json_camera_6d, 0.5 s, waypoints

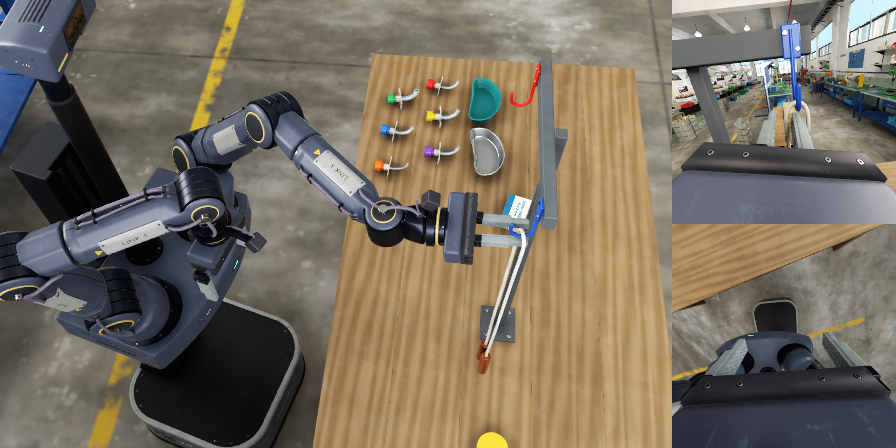R -197 78 1274, 5 54 84, -38 79 -49, 110. L 302 14 1151, 97 7 -21, -15 92 -36, 21. Camera 2384, -5 -55 -84
{"right": {"position": [-0.197, 0.078, 1.274], "rotation": [0.925, 0.290, -0.247, -0.377, 0.787, -0.489], "gripper": 0.110}, "left": {"position": [0.302, 0.014, 1.151], "rotation": [-0.166, -0.386, -0.907, -0.149, 0.919, -0.364], "gripper": 0.021}}

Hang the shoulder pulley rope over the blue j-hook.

{"right": {"position": [-0.197, 0.078, 1.274], "rotation": [0.925, 0.290, -0.248, -0.377, 0.786, -0.489], "gripper": 0.110}, "left": {"position": [0.235, 0.008, 1.157], "rotation": [-0.167, -0.385, -0.908, -0.148, 0.920, -0.363], "gripper": 0.021}}
